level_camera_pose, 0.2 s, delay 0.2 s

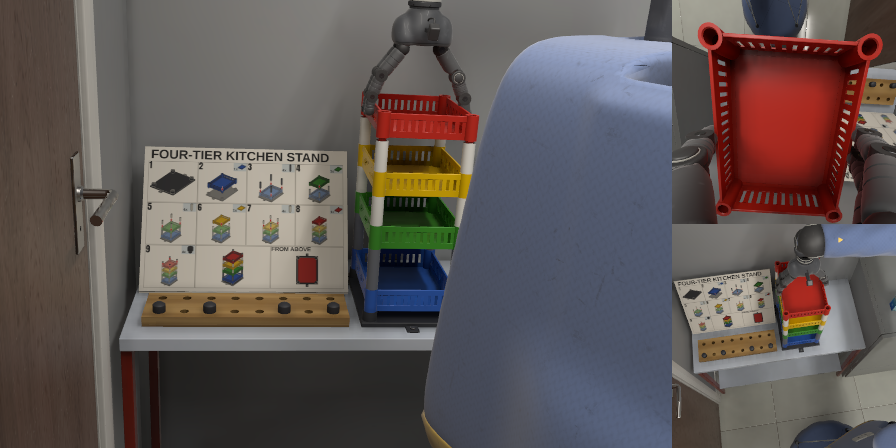R 162 243 1457, 0 100 0, -100 0 -9, 152, tips 0 -94 175, 15 90 177, -15 90 177. Camera 641, 2 31 95, 100 -5 0
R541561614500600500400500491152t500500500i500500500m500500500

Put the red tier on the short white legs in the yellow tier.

R540563614500600500400500491147t500540509i500470508m500469508
